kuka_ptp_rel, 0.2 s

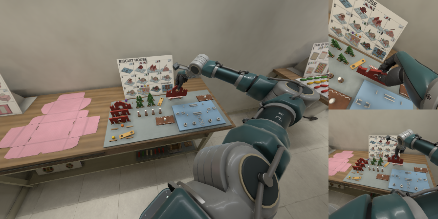R joints 112 99 -112 103 69 -55 47, 466 -513 198, 10 17 -98, 84 -54 -1, 3, tips 15 36 125, 24 54 126, 6 54 126, -10 42 59, -22 41 53. Torso joints 710. Base. Head -43 49. Camera 109 -60 629, 48 -45 -75, -68 -73 0

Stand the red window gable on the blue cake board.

PTP_REL {A1 -0.94, A2 5.94, A3 2.93, A4 -1.22, A5 3.52, A6 0.12, A7 -8.71}
GRIP(0.0)
